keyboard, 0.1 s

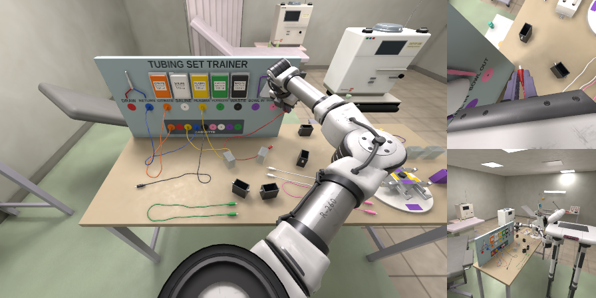R 283 388 638, 43 83 34, 64 -2 -77, 11. Base. Head 0 45. Camera 625, 0 71 71, 100 0 0

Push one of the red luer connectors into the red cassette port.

> d4 r26 w2 i1 q2 x11
